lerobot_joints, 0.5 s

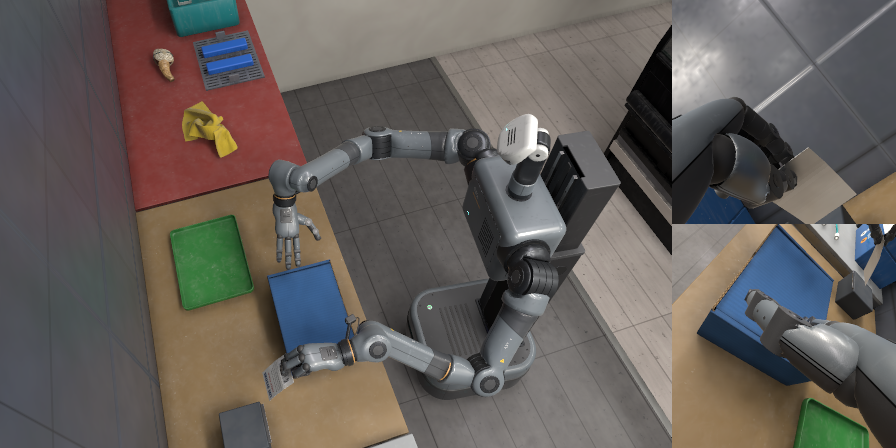R joints 71 41 -41 76 87 -87 -44, 669 -109 966, 12 -18 -98, 8 98 -17, 50, tips 94 75 65, 33 142 98, 6 143 111, -19 117 116. L joints 24 36 -10 104 -6 -43 43, 724 310 1029, 76 7 -64, -64 -7 -77, 0, tips 17 -43 122, 24 -56 124, 6 -56 124, -14 -43 56. Torso joints 551. Base. Camera 666 786 2343, -9 -55 -83, -98 18 -2
{"right_j1.pos": 70.7, "right_j2.pos": 40.6, "right_j3.pos": -40.8, "right_j4.pos": 76.2, "right_j5.pos": 86.8, "right_j6.pos": -87.1, "right_j7.pos": -44.0, "right_grip.pos": 52, "right_thumb_x.pos": 93.8, "right_thumb_y.pos": 75.5, "right_thumb_z.pos": 65.5, "right_index_x.pos": 33.2, "right_index_y.pos": 141.8, "right_index_z.pos": 98.1, "right_middle_x.pos": 5.6, "right_middle_y.pos": 142.7, "right_middle_z.pos": 110.9, "right_ring_x.pos": -19.0, "right_ring_y.pos": 117.4, "right_ring_z.pos": 116.4, "left_j1.pos": 24.5, "left_j2.pos": 36.0, "left_j3.pos": -9.7, "left_j4.pos": 103.8, "left_j5.pos": -5.5, "left_j6.pos": -42.9, "left_j7.pos": 43.0, "left_grip.pos": 0, "left_thumb_x.pos": 16.7, "left_thumb_y.pos": -43.3, "left_thumb_z.pos": 122.3, "left_index_x.pos": 24.3, "left_index_y.pos": -56.2, "left_index_z.pos": 124.0, "left_middle_x.pos": 5.6, "left_middle_y.pos": -55.7, "left_middle_z.pos": 123.7, "left_ring_x.pos": -13.6, "left_ring_y.pos": -43.3, "left_ring_z.pos": 56.1, "t1.pos": 551.5, "forward.pos": 0.0, "left.pos": 0.0, "turn_left.pos": 0.0}

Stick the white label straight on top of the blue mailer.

{"right_j1.pos": 70.7, "right_j2.pos": 40.5, "right_j3.pos": -40.8, "right_j4.pos": 76.2, "right_j5.pos": 86.7, "right_j6.pos": -87.1, "right_j7.pos": -44.0, "right_grip.pos": 53, "right_thumb_x.pos": 93.8, "right_thumb_y.pos": 75.4, "right_thumb_z.pos": 65.5, "right_index_x.pos": 32.9, "right_index_y.pos": 142.6, "right_index_z.pos": 97.5, "right_middle_x.pos": 5.6, "right_middle_y.pos": 143.1, "right_middle_z.pos": 110.6, "right_ring_x.pos": -18.7, "right_ring_y.pos": 117.1, "right_ring_z.pos": 116.6, "left_j1.pos": 22.7, "left_j2.pos": 26.7, "left_j3.pos": -19.0, "left_j4.pos": 115.1, "left_j5.pos": -19.9, "left_j6.pos": -55.0, "left_j7.pos": 46.9, "left_grip.pos": 0, "left_thumb_x.pos": 17.7, "left_thumb_y.pos": -50.3, "left_thumb_z.pos": 119.8, "left_index_x.pos": 24.4, "left_index_y.pos": -51.4, "left_index_z.pos": 122.3, "left_middle_x.pos": 5.6, "left_middle_y.pos": -51.5, "left_middle_z.pos": 121.7, "left_ring_x.pos": -13.4, "left_ring_y.pos": -43.4, "left_ring_z.pos": 56.2, "t1.pos": 551.2, "forward.pos": 0.1, "left.pos": 0.0, "turn_left.pos": 0.0}
